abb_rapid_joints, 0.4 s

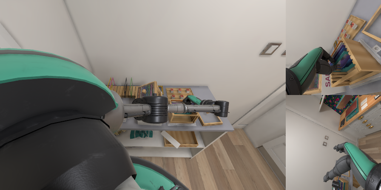R joints -2 39 48 122 -93 70 -97, 418 -383 556, 52 86 3, 82 -48 -32, 96, tips 15 -12 123, 21 106 124, 4 106 125, -13 107 122, -28 104 102. L joints 51 -2 -58 43 -8 -103 74, 537 160 124, -28 45 -85, -68 -71 -15, 0, tips 15 -40 124, 16 -56 126, 7 -44 66, -10 -42 59, -21 -39 54. Torso joints 449. Base. Head 45 46. Camera 57 57 669, 49 49 -72, 71 -71 0
T_ROB_R: MoveAbsJ [-2.1,39.5,48.0,122.3,-92.8,69.5,-97.4], vmax, fine, tool0;
T_ROB_R: g_MoveTo 96.0;
T_ROB_R: Set_thumb [14.9,-12.0,123.1];
T_ROB_R: Set_index [21.1,105.6,124.2];
T_ROB_R: Set_middle [3.9,106.3,125.3];
T_ROB_R: Set_ring [-12.5,106.7,121.6];
T_ROB_R: Set_little [-28.1,104.4,102.2];
T_ROB_L: MoveAbsJ [50.7,-1.9,-58.2,42.7,-8.2,-102.8,74.3], vmax, fine, tool0;
T_ROB_L: g_MoveTo 0.0;
T_ROB_L: Set_thumb [14.9,-40.5,124.5];
T_ROB_L: Set_index [16.0,-56.4,126.4];
T_ROB_L: Set_middle [6.7,-44.4,66.3];
T_ROB_L: Set_ring [-9.8,-41.5,58.9];
T_ROB_L: Set_little [-20.7,-39.0,53.9];
Set_torso [448.9];
Set_base [0.0,0.0,0.0];
Set_head [45.0,46.3];

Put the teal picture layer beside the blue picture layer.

T_ROB_R: MoveAbsJ [-2.1,39.5,48.1,122.3,-92.8,69.5,-97.3], vmax, fine, tool0;
T_ROB_L: MoveAbsJ [50.5,-0.7,-58.4,46.3,-7.8,-105.3,73.7], vmax, fine, tool0;
T_ROB_L: g_MoveTo 5.1;
T_ROB_L: Set_thumb [14.8,-33.4,124.5];
T_ROB_L: Set_index [14.9,-62.2,125.3];
T_ROB_L: Set_middle [6.7,-45.4,69.3];
T_ROB_L: Set_ring [-9.8,-41.5,61.9];
T_ROB_L: Set_little [-20.6,-39.0,55.9];
